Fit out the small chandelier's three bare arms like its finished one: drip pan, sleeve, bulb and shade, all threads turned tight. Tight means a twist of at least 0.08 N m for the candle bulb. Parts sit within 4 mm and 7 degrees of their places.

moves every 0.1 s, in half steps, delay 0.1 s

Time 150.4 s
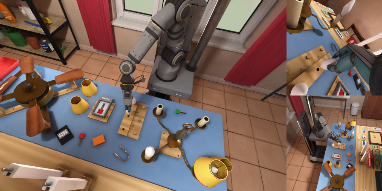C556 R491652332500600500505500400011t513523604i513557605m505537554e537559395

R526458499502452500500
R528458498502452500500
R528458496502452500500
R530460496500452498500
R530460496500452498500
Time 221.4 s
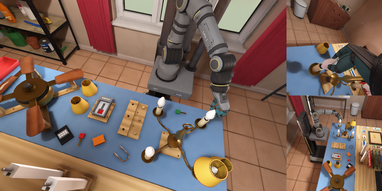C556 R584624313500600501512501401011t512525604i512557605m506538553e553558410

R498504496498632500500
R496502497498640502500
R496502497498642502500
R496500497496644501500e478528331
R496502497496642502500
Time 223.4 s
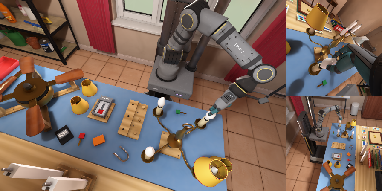C556 R583624313501600500421501439016t514521604i513560605m506538553e552559389

R498500500500360502500i501503500
R498498496498362500500
R497494494496368499500
R497492494494376497500
R497494494496384497500i500498500
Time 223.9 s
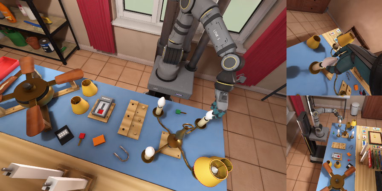C556 R583625314500600502502502400020t513518604i514563605m506538553e554558410

R497496494496388499500
R498498496498386500500t500499500i499499500m500499504
R498498496498378500500m500499505
R499498496498368498500
R499498496498362496500t500499500m499500505
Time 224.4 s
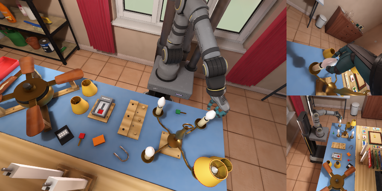C556 R583624313499600502574502432020t513518604i513562605m506537557e548557402

R499498496498358496500m499499504
R500498498498356496500m500499504
R500498498498356498500
R498500500500356498500m500500502
R498500500502360498500
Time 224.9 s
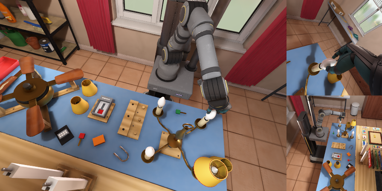C556 R583624313499600499594501534020t513517604i513562605m505536562e551561380

R496500502502376500500
R498500502502398500500
R498498502500432500500
R498498500
hold
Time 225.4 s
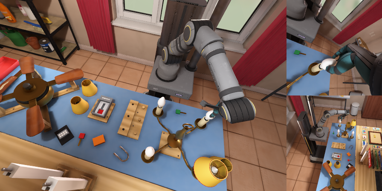C556 R583624313500600500562500578020t513517604i513562605m505536562e554568367

hold
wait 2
R498500500500504500500t500505500i500495500
R498500500500508500500t500509500
R498500500500522500500t500504500i500495500
R498498500500540500500t500498500i500495500
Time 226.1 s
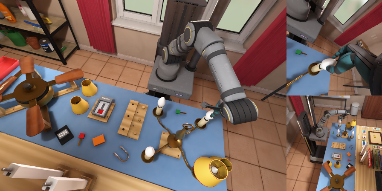C556 R583624313499600500563501578014t513521604i513558606m505536562e554568367

R498500500500572500500t500497500i500494500
R498500500500602500500t500505499i500496499
R498500498500626498500t501510498i501492497m500500498
R496498499500636498500t501515497i501489496m500500497
R496498499500640498500t501513497
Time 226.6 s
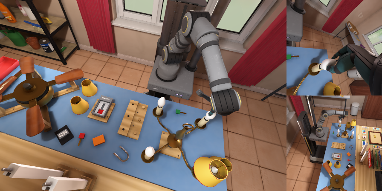C556 R583624313499600500598501520012t513521604i513555605m505536561e551561381

R496498501500640498500m500500497
R496500501500640498500i502489497m500500497
R496500501500638498500
R496500501500632498500t502510498m500500497
R496500501498624500500
